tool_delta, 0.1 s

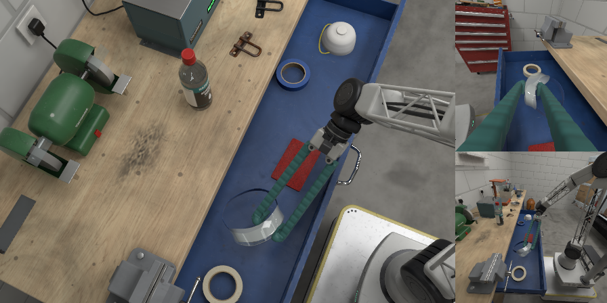R 33 1221 257, -51 64 -57, -74 0 67, 42. Camera 1329, -6 93 36, 100 7 0

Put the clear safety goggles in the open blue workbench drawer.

R479500517500500500495
